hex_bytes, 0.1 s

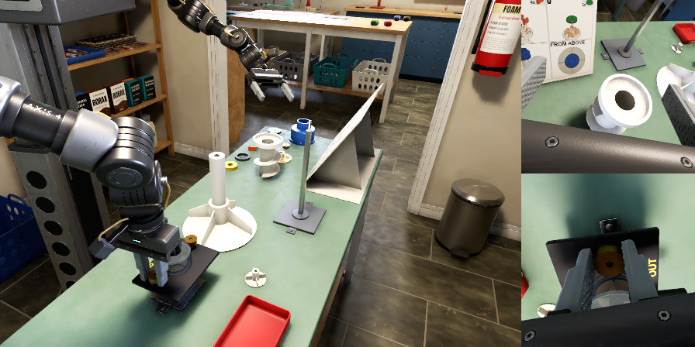R -191 511 478, 0 100 0, -94 0 34, 27. L 62 371 1140, 42 41 -81, -84 -17 -52, 110. Base. Camera 1356, 1 51 86, 100 -2 0

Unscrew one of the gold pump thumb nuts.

8008008007FF800553DB0800800800800800800000800800800
